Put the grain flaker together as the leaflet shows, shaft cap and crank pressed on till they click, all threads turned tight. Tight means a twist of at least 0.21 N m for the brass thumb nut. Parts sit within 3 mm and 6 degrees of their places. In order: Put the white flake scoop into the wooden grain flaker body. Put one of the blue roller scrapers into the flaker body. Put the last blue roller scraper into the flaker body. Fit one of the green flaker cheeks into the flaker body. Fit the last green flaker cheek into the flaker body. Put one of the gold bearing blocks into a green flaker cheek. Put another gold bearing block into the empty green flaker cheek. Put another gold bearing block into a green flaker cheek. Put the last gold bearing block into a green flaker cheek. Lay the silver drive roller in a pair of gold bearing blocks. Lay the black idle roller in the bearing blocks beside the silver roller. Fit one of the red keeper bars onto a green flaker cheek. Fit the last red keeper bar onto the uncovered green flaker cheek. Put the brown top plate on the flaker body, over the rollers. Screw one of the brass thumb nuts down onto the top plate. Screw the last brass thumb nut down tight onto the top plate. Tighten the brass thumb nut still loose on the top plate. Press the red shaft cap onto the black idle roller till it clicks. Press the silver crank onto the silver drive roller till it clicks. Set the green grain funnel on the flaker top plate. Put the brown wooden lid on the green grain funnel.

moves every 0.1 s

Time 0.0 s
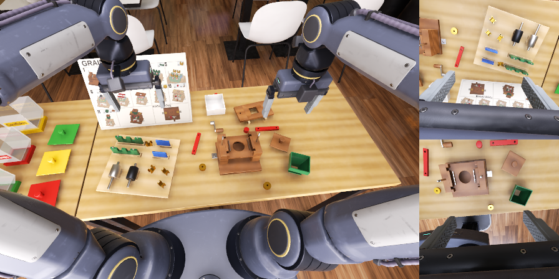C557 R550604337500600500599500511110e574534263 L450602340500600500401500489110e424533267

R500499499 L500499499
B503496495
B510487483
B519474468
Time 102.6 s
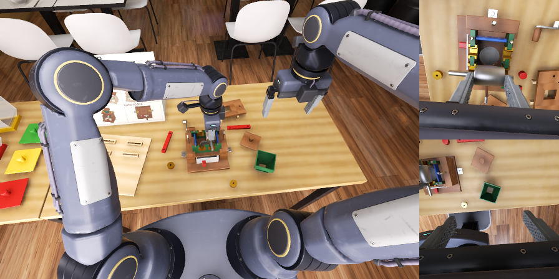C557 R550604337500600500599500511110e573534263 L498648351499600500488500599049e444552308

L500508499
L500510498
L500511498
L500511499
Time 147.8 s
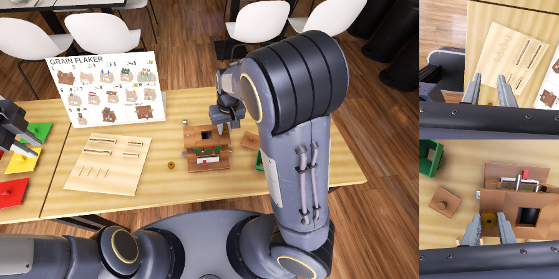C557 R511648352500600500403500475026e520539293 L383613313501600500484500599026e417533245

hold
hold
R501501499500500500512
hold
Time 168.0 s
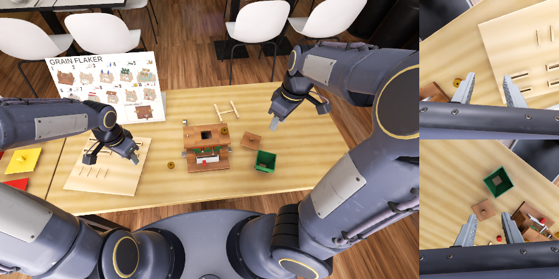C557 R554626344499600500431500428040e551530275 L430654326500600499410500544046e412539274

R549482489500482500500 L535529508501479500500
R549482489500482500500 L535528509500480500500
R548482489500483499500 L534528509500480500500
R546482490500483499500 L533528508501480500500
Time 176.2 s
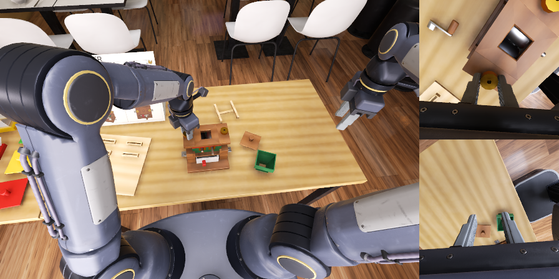C557 R591612336500600499471499404040e575534262 L477648348501600500559499419027e453540291

L499501499501544501500
L499501499501555500500
L499501499500555500500
L499501499500556500500
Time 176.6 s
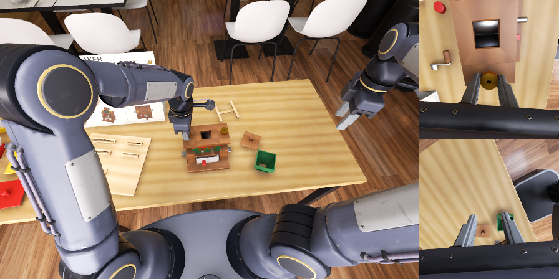C557 R591612336500600499471499404040e575534262 L477648348501600500485500401027e447541293

L499501499501557500500
L499501498501556500500
L499501498501557500500e481506509
L499501498500557501500
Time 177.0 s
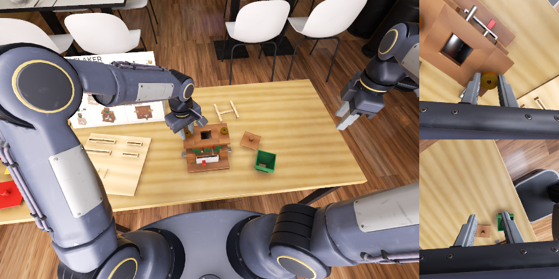C557 R591612336500600499471499404040e575534262 L477648348501600501418501443027e440543296

L499501498500557500500
L499501498500556500500
L499501498500557500500
L499501498501556500500
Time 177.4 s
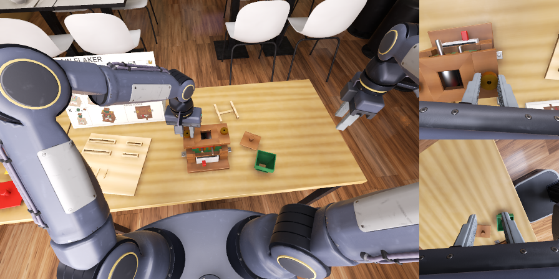C557 R591612336500600499471499404040e575534262 L477648348501600500402501519026e434546299

L499501498501555500500
L499501498500556500500
L499501498500557500500
L499501499501557500500
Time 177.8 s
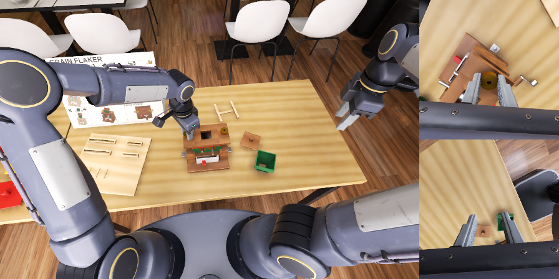C557 R591612336500600499471499404040e575534262 L477648348501600500438500579026e428549301

L499501499501556500500e484512508
L499501499501556500500
L499501499501556500500
L499501499501556500500
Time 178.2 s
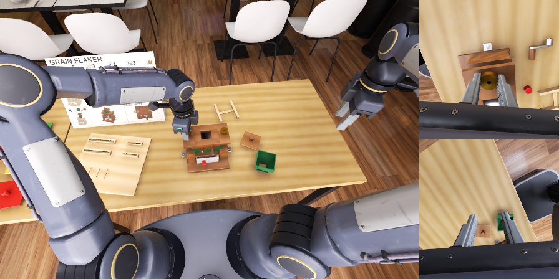C557 R591612336500600499471499404040e575534262 L477648348501600500523500597026e422553304

L499501499501557500500
L499501499501557500500
L499501499501556500500
L499501499501556500500e486514507
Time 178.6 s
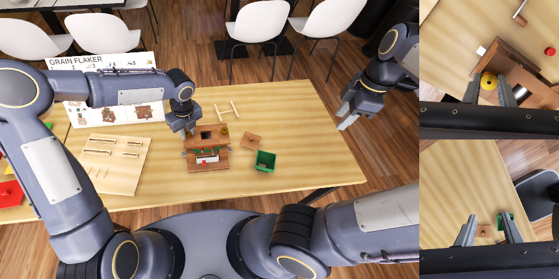C557 R591612336500600499471499404040e575534262 L477648348500600499586500551026e418558307

L499501499501557499500
L499501499501557499500
L499501499501557499500
L499501499501556499500
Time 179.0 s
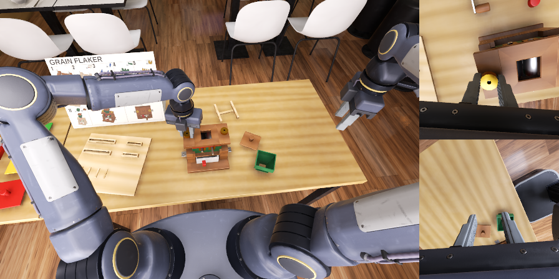C557 R591612336500600499471499404040e575534262 L477648348500600500596500472026e414564310

L499501499501553499500
L499501499501539499500
L499501499501523500500
L499501499500515500500e496508503
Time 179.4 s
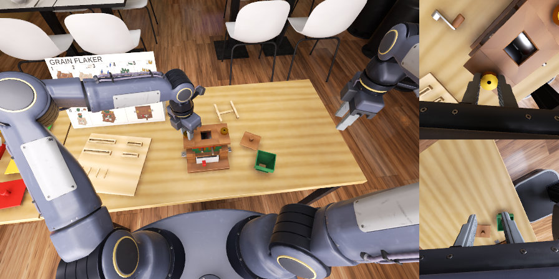C557 R591612336500600499471499404040e575534262 L477648348500600500573500432026e411567311

L499501499500513500500
L499500499500513500500
L499501498500514500500e493514506
L500501498500514500500e485538515
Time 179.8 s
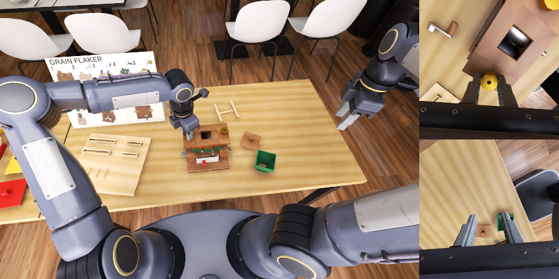C557 R591612336500600499471499404040e575534262 L477648348500600500559500419026e409571313

L501502497500514500500e480573525
L499501498500510500500e486585525
L499500499500504499500e494557514
Le497523504
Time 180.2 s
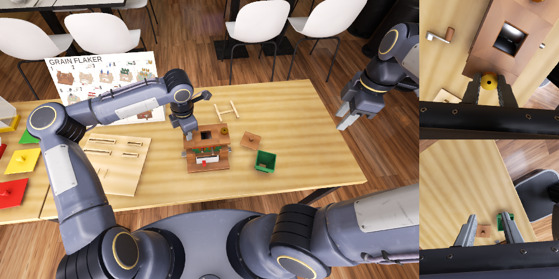C557 R591612336500600499471499404040e575534262 L477648348500600500547500412026e404597321

hold
hold
L499500499500500500512
hold
hold
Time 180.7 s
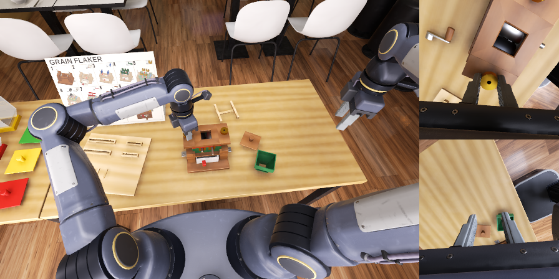C557 R591612336500600499471499404040e575534262 L477648348500600500547500412026e404598321

hold
hold
hold
L500500499500492500500
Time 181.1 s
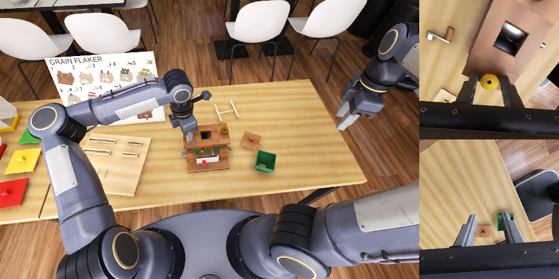C557 R591612336500600499471499404040e575534262 L477649348500600500548500412038e404598321

L500500499500471500500
L500499499500453499500e499493498
L499499499500445499500
L499500499500443500500e500493498
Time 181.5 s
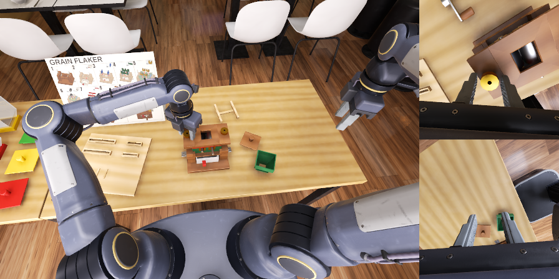C557 R591612336500600499471499404040e575534262 L477649348501600500592499461038e403595320

L500499499500444500500
L500499499500443500500e501491498
L499499499499443500500
L499500499499443500500e501490498
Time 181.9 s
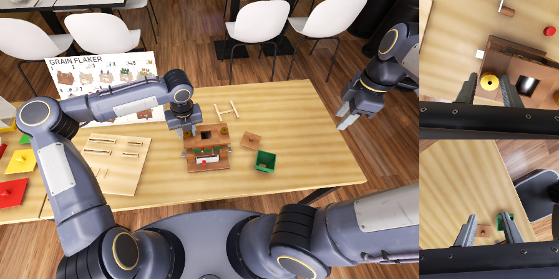C557 R591612336500600499471499404040e575534262 L477649348500600500592500540038e404591319

L500499499500443500500
L500499499500443500500e501489497
L500499499500443500500
L499500499500442499500e501490496
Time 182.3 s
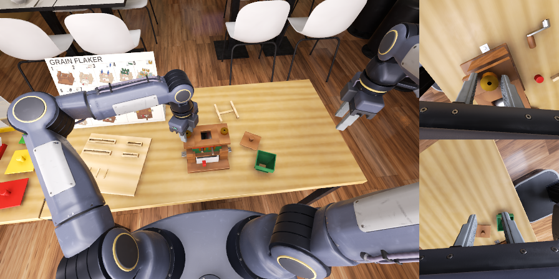C557 R591612336500600499471499404040e575534262 L477649348500600500532500595038e405586318

L499499499500444499500
L499499499499444500500e503489497
L500499499499443500500
L500500499500444500500e505488497
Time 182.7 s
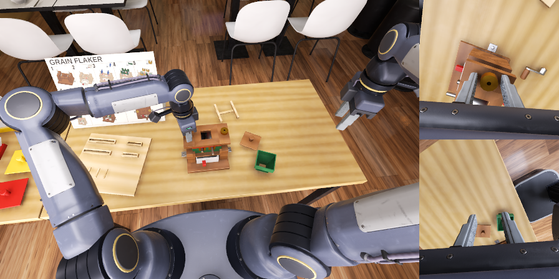C557 R591612336500600499471499404040e575534262 L477649348501600500453500589038e406580316

L499499499500443500500
L500499499500443500500e504487495
L500499499500443499500
L500499499500443499500e505487495
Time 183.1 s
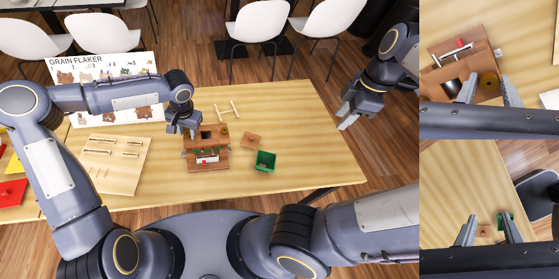C557 R591612336500600499471499404040e575534262 L477648348501600501403501526038e408574314

L499499499499444500500
L499500499499443500500e507487496
L500500499500443500500
L500499499500443500500e507486494
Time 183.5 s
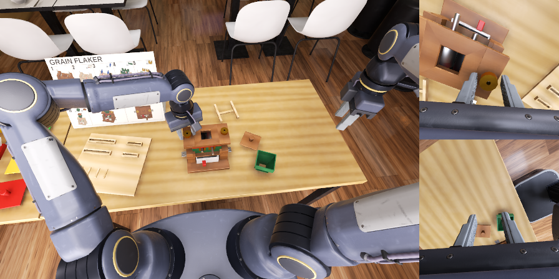C557 R591612336500600499471499404040e575534262 L477649348500600500415500448038e411568312

L500499499500443499500
L499499499500442499500e507487494
L499499499500444500500
L500499499500444500500e510488495
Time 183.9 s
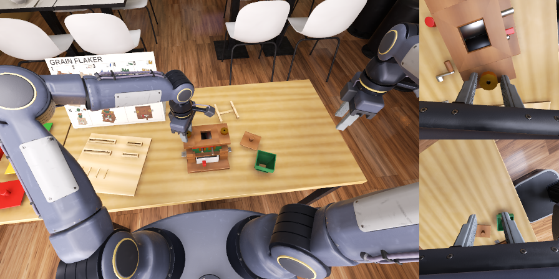C557 R591613336500600499471499404040e575534262 L477649348500600500482500402038e414562309

L500499499500444500500
L499500499500449500500
L500499499500459499500e514485492
L500500499500472499500e523479488
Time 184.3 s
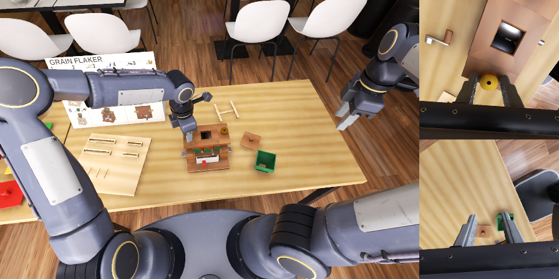C557 R591612336500600499471499404040e575534262 L477649348501600500546500411038e419556306

L499500498499476500500e538470481
L500499499500476500500e549468477
L500498499500475500500e553473477
L498499499500474500500e555480478
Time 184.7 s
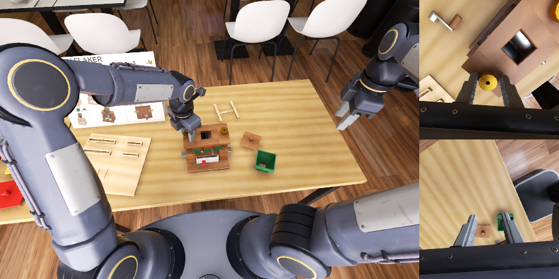C557 R591612336500600499471499404040e575534262 L477649348501600500574499433038e438544298

L498499500500473500500e555486479
L498499500500472501500e557492480
L498499500501479501500e544497486
L499499500501490500500
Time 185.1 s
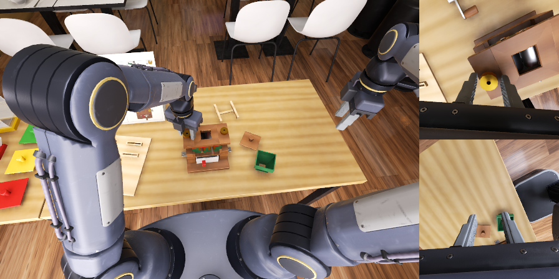C557 R591613336500600499471499404040e575534262 L477649348500600501592500461038e459541290

L498500499500497500500
hold
L499499499500500500462
hold
hold
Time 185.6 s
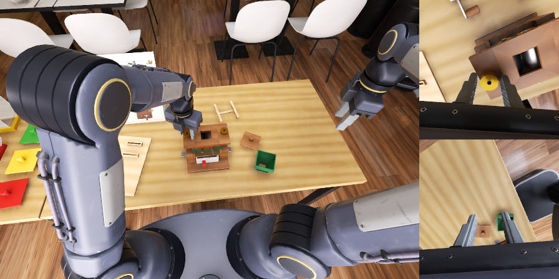C557 R591613336500600499471499404040e575534262 L477649348501600500593499462038e460541289

hold
hold
hold
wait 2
L499500499500523500500e502501499
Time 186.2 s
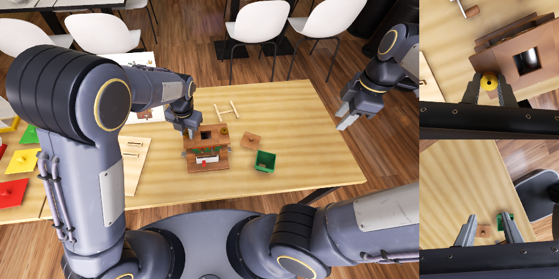C557 R591613336500600499471499404040e575534262 L477649348501600500593499462027e460541289

L499500499500546500500
L499500499501556500500
L499500499501557500500
L499500499500556500500
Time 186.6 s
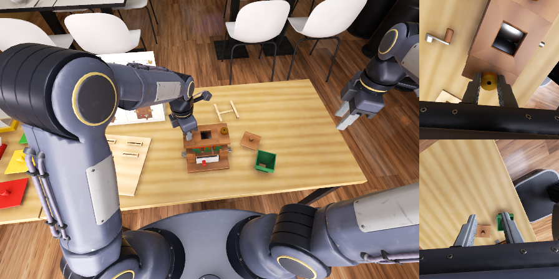C557 R591612336500600499471499404040e575534262 L477649348501600500535500406026e455541291

L499500499501557500500
L499500499501557500500
L499500499501557500500
L499500499501556500500
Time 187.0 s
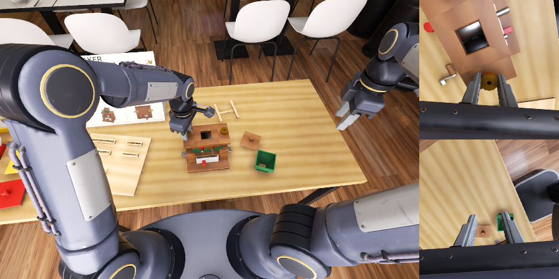C557 R591612336500600499471499404040e575534262 L477649348501600500455500411026e447541294

L499500499501557500500
L499500499501557500500
L499500499501556500500
L499500499501555500500
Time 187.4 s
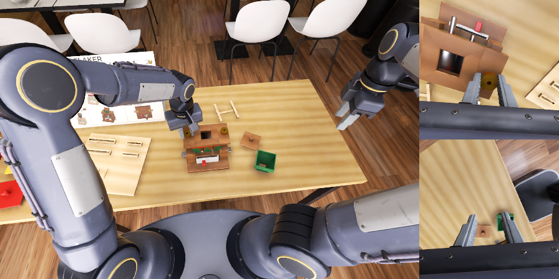C557 R591612336500600499471499404040e575534262 L477649348500600500407500463026e441543296

L499500499501556500500
L499500499501556500500
L499500499501556500500
L499500499501557500500
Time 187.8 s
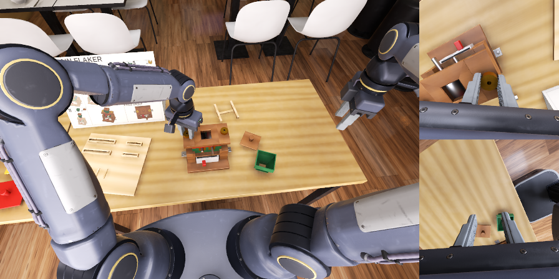C557 R591612336500600499471499404040e575534262 L477649348500600500414500551026e434546299

L499500499501557500500
L499500499501556500500e482510508
L499500499501556500500
L499500499501557500500
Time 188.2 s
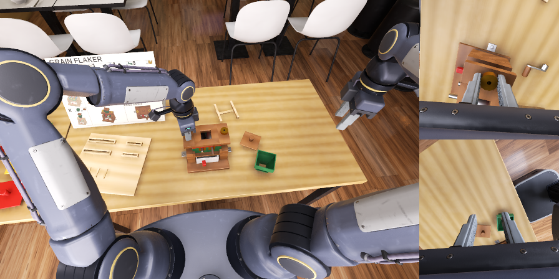C557 R591612336500600499471499404040e575534262 L477649348500600500469500595026e428550302

L499500499501557500500
L499500499501557500500
L499500499501556500500
L499500499501557500500
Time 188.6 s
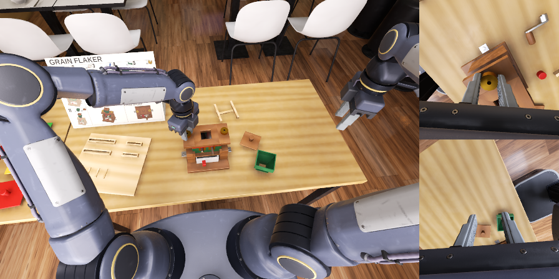C557 R591612336500600499471499404040e575534262 L477649348500600500549500587026e422554305

L499500499501557500500
L499500499501556499500
L499500499501556499500
L499500499501556500500
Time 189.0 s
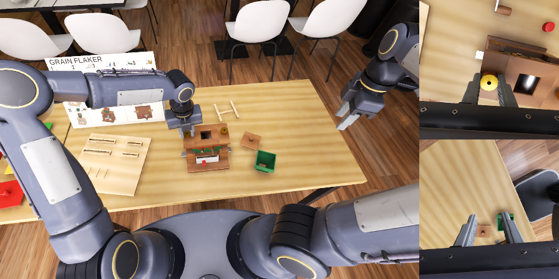C557 R591612336500600499471499404040e575534262 L477649348500600500599500514026e418558307

L499500499501557500500e485517508
L499500499501557500500
L499500499500554500500e486519508
L499500499500539500500
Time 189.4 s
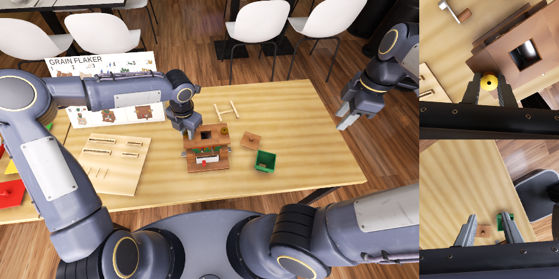C557 R591612336500600499471499404040e575534262 L477649348500600500580500440026e412565311

L499500499500523500500
L499500499500515500500
L499500499500513500500
L499500499500512500500
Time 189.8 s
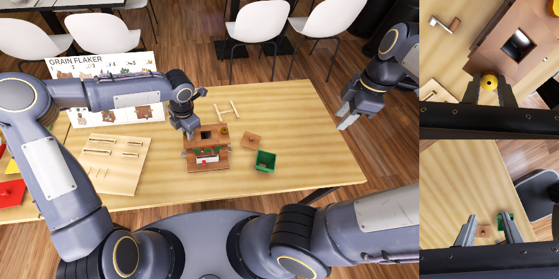C557 R591612336500600499471499404040e575534262 L477649348500600500565500424026e411568312

L499500498500513500500e492514506
L499500498500513500500e483539515
L501501497500514500500e479572525
L499500498500511499500e482586524
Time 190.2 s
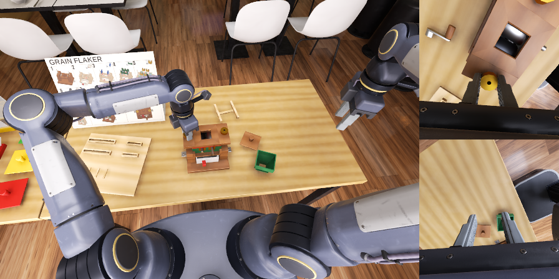C557 R591612336500600499471499404040e575534262 L477649348500600500548500413026e405583317

L499500499500505499500e492560515
hold
hold
hold
L499500499500500500512
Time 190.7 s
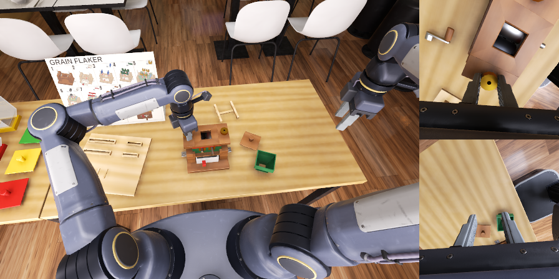C557 R591613336500600499471499404040e575534262 L477649348500600500546500411026e403598321

hold
hold
hold
hold
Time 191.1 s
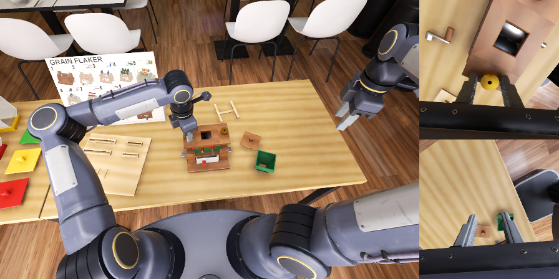C557 R591613336500600499471499404040e575534262 L477649348500600500546500411038e403598321

hold
L500499498500493500500
L500499499500473500500e500496499
L500499499500453500500e500495499
